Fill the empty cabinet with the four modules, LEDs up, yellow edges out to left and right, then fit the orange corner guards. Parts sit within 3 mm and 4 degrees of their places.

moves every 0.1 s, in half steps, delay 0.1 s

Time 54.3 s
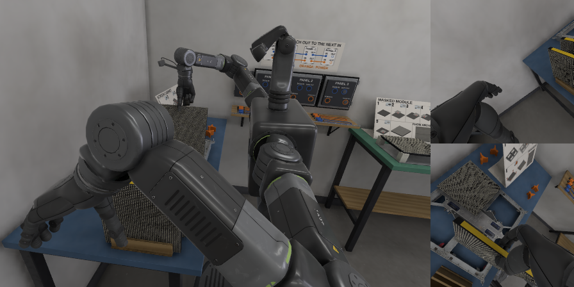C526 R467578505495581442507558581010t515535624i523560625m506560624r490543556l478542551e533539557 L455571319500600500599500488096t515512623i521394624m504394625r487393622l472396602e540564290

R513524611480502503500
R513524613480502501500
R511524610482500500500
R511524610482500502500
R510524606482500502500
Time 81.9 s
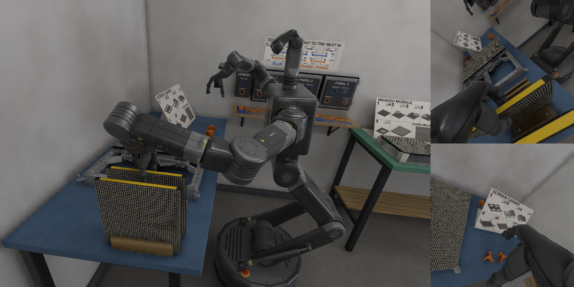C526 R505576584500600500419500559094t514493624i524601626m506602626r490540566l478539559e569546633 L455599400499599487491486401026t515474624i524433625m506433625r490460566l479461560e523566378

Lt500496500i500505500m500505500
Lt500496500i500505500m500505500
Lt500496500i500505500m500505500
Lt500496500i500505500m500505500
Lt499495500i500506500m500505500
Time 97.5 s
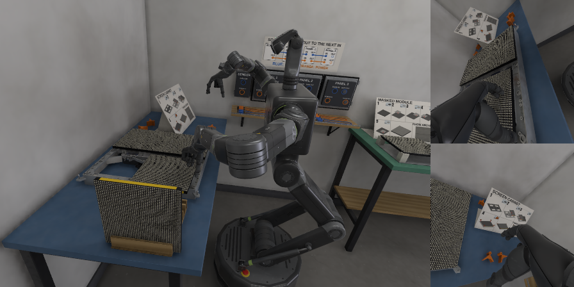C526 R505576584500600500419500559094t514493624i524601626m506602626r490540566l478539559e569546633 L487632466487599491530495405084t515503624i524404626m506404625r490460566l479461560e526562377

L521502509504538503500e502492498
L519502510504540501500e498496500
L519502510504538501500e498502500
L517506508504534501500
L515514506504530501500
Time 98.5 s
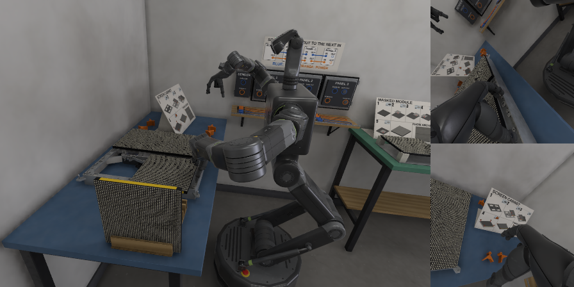C526 R505576584500600500419500559094t514493624i524601626m506602626r490540566l478539559e569546633 L493640469483598503483500402084t515503624i524404626m506404625r490460566l479461560e524566378

hold
hold
hold
L496498497t500502500i500497500m500497500
L489498495500502500500
L483498494t500502500m500498500
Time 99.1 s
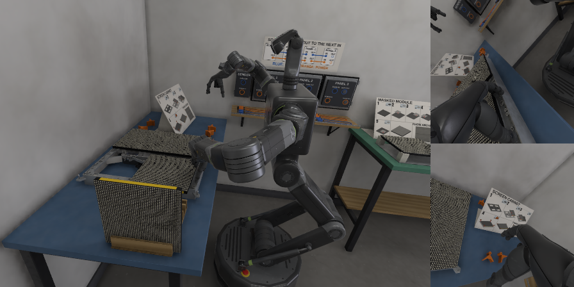C526 R505576584500600500419500559094t514493624i524601626m506602626r490540566l478539559e569546633 L492640469483598503482500402088t515504624i524401626m506402625r490460566l479461560e524566378

L477500497
L468500502
L457498509e472494522
L441498515
L432498521
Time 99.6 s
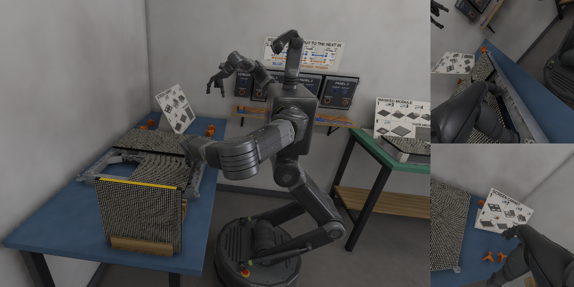C526 R505576584500600500419500559094t514493624i524601626m506602626r490540566l478539559e569546633 L482641470483598503482500402089t516505625i524401626m507401625r490460566l479461560e518566382

L428498521
L426498521t498500500
L426498521m499500500
L426500523t497500500e462508547
L426498523t497499500e462506549
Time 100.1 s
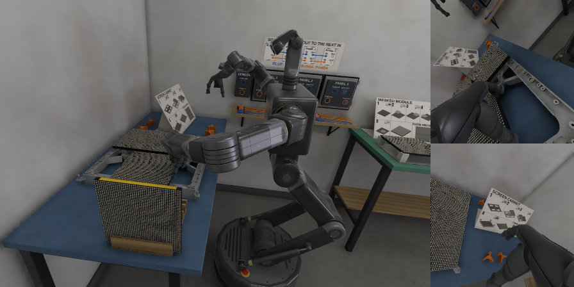C526 R505576584500600500419500559094t514493624i524601626m506602626r490540566l478539559e569546633 L463641476483599503482500402090t516506625i524401626m506401625r490460566l479461560e508569393

L426498521e464510551
L428500521e466514553
L430498521
L442498517m501500500
L455498512
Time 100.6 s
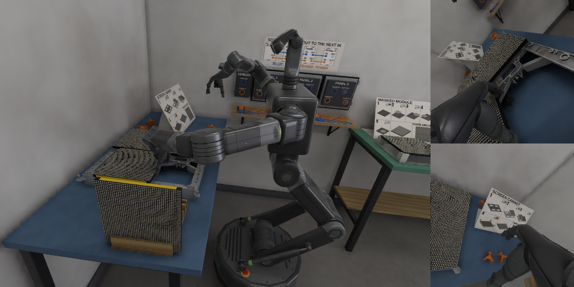C526 R505576584500600500419500559094t514493624i524601626m506602626r490540566l478539559e569546633 L445641482483599503482500402089t515505625i524401626m506401625r490460566l479461560e500572407

L471498508
L484498504t498500499
L494498501
Lm499500500
hold
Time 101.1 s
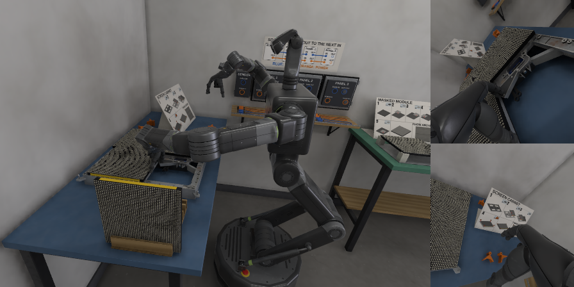C526 R505576584500600500419500559094t514493624i524601626m506602626r490540566l478539559e569546633 L440641483483598503482500402089t515505624i524401626m507401625r490460566l479461560e498573411

hold
L498496500t497502500i500498499m499497500
L494496501i500498499
L492498501t498503500i500498500m499497500
L488498500m500498500
L486498502m500498500
L486498502
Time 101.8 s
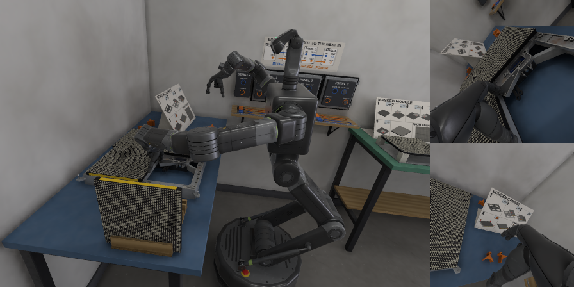C526 R505576584500600500419500559094t514493624i524601626m506602626r490540566l478539559e569546633 L438641484483598503482500402095t514508624i524398625m506398625r490460566l479461560e497574413

L488498502
L488498500
L490498501t499500500
L494498499
L498498498
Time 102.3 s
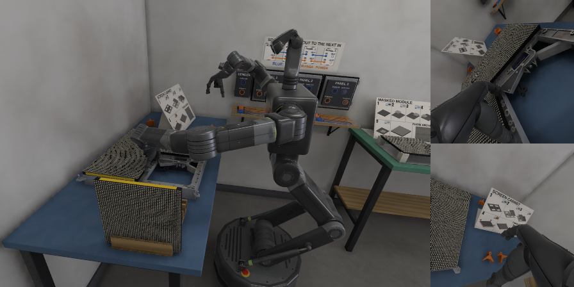C526 R505576584500600500419500559094t514493624i524601626m506602626r490540566l478539559e569546633 L435641484483598503482500402096t515509624i524399625m506398625r490460566l479461560e496575416

Lm499500500
Lt499500500m499501500
hold
Lt499502499i499498500m500498500
L504492499
L506484499
L510470497t500502499e500476488
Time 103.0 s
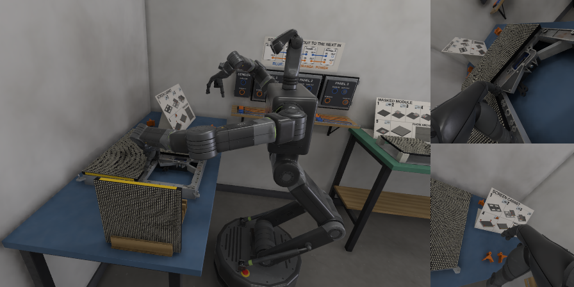C526 R505576584500600500419501559094t514493624i524601626m506602626r490540566l478539559e569546633 L435639484483598503482500402096t514510623i523397625m506396625r490460566l479461560e496574416

L512458497t501500500
L510456497
L508462499
L504478498
hold
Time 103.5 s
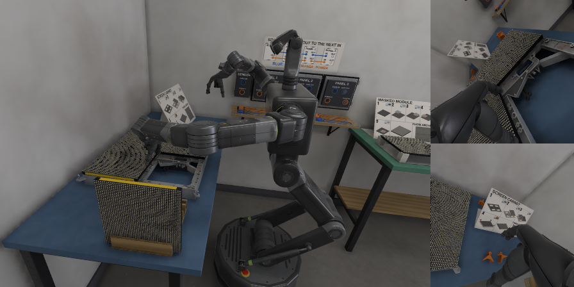C526 R505576584500600500419500559094t514493624i524601626m506602626r490540566l478539559e569546633 L437631484482598503482500402096t515510623i523397625m506396625r490460566l479461560e497569413

hold
L502498500
L504496498t500493501i500503500m500503500
L504484487t500488501i500509500m500508500
L505470473498498498500t500485501i500512500m500512500
L508448455498498496500t500488500i501512500m500512500
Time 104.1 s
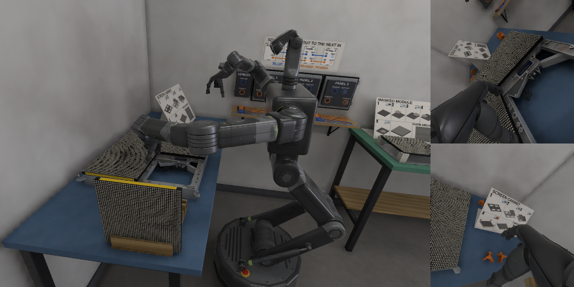C526 R505576584500600500419501559094t514493624i524601626m506602626r490540566l478539559e569546633 L437629482483598503482500402083t515501624i523404625m506402625r490460566l479461560e498567411

L512432438496498497500t500488500i501512500m500512500e519460461
L515424424496498497500t500487500i500512500m500512500e528456452
L517424415495498495500t500494500i500511500m500512500e528460454
L518430407495496495500t500497500i500505500m500505500e532470452
L518436403495496495500t500498500i500503500m500505500e534474453
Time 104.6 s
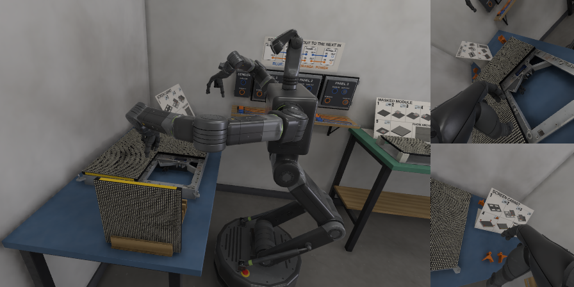C526 R505576584500600500419500559094t514493624i524601626m506602626r490540566l478539559e569546633 L440612464486599499484497401047t515484625i524423625m506421625r490460566l479461560e505558399

L520440401495498495500t500499500i500502500m500502500e535474457
L519440399495498495500t501491499i499506499m500506499r500500498l500500498
L520442401495498495500t500499500i500501500m500501500r499500500l500500499
L518442401495498495500i500499500l500500501
L520442401493496495500r500500501l500500501
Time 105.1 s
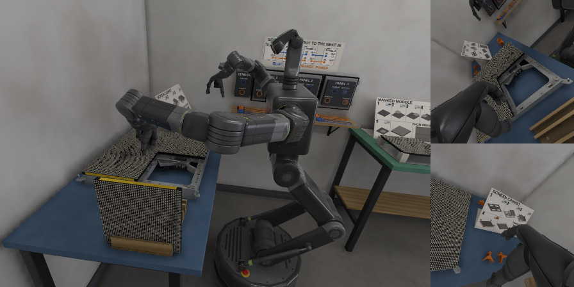C526 R505576584500600500419501559094t514493624i524601626m506602626r490540566l478539559e569546633 L445597438490599495486493401039t515480624i524427625m506426625r490460565l479461559e514553388

L518442403493496495500t500501500e524476483
L519450399493498495500i500499500e520478485
L519458397495498495500e517484488
L521474393495498495500e515490488
L520484391495498495500
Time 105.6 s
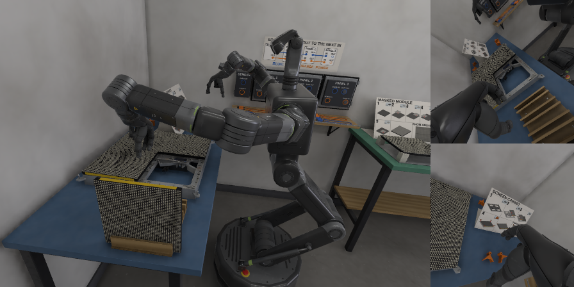C526 R505576584500600500419500559094t514493624i524601626m506602626r490540566l478539559e569546633 L449584411495599490489490401042t515482624i524425625m506425625r490460566l479461560e520548384

L521494393493496495500
L518498403493496495500
L515498426
L510498450
L505498477498500498500
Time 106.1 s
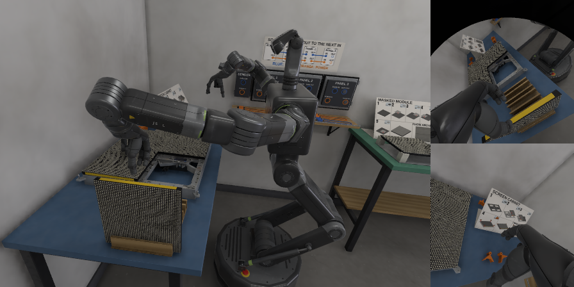C526 R505576584500600500419500559094t514493624i524601626m506602626r490540566l478539559e569546633 L454583387498599487491487401042t515482624i524425625m506425625r490460566l479461560e521549383

L503498494
hold
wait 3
L500498502
hold
hold
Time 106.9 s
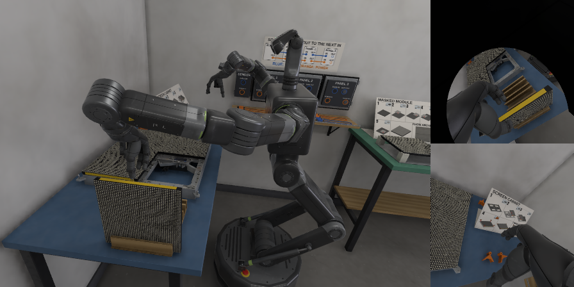C526 R505576584500600500419500559094t514493624i524601626m506602626r490540566l478539559e569546633 L454583385499599486491486401042t515482624i524425625m506425625r490460566l479461560e520549383

hold
L502508502
L500518502
L500534502
L500544502
L502550500
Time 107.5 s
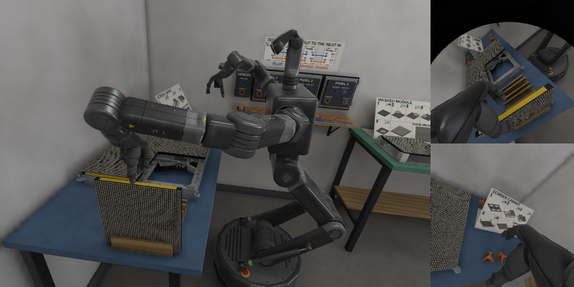C526 R505576584500600500419500559094t514493624i524601626m506602626r490540566l478539559e569546633 L454590385499599486490486401042t515482624i524425625m506425625r490460566l479461560e521552381

L502546500e509514489
L502536502e509506491
L502524502e505504495
Le504508499
L500500500
